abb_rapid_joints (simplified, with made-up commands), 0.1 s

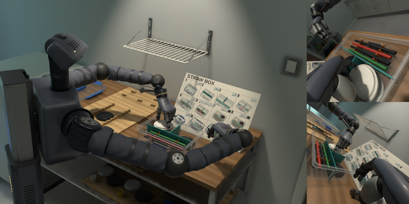R joints 71 37 -52 47 126 -82 -79, 657 -227 915, 9 49 -87, 14 86 50, 26, tips 15 26 124, 24 67 125, 6 67 125, -10 40 66, -22 39 59. L joints 87 32 -89 78 116 -62 -51, 578 66 861, 0 -2 -100, -2 100 -2, 66, tips 15 8 124, 15 -103 125, 7 -43 72, -10 -41 65, -21 -39 58. Torso joints 580. Base. Camera -247 -1222 1705, 46 78 -43, 87 -48 6
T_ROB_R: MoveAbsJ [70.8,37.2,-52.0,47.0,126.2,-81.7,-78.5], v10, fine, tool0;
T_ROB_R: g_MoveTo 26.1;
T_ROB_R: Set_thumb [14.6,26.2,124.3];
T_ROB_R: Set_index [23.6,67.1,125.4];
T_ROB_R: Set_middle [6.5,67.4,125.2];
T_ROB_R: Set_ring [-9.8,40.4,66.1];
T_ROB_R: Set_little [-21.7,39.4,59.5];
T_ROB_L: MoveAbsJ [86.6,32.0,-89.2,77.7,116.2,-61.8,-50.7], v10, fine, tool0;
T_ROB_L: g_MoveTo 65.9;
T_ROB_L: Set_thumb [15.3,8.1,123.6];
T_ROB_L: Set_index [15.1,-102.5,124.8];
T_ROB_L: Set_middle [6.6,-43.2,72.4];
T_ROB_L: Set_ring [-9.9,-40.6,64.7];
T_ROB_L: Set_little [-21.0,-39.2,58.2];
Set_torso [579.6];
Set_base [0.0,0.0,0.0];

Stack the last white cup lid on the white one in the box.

T_ROB_R: g_MoveTo 26.4;
T_ROB_R: Set_thumb [14.8,26.0,124.3];
T_ROB_R: Set_index [24.1,67.7,125.7];
T_ROB_R: Set_middle [6.5,67.8,125.2];
T_ROB_R: Set_ring [-9.8,40.6,65.8];
T_ROB_R: Set_little [-21.5,39.4,59.5];
T_ROB_L: MoveAbsJ [83.9,31.8,-89.3,77.1,114.9,-60.2,-52.1], v200, fine, tool0;
T_ROB_L: g_MoveTo 51.5;
T_ROB_L: Set_thumb [15.3,4.3,124.5];
T_ROB_L: Set_index [15.1,-98.2,126.0];
T_ROB_L: Set_ring [-9.9,-40.6,64.9];
T_ROB_L: Set_little [-21.5,-39.2,58.6];
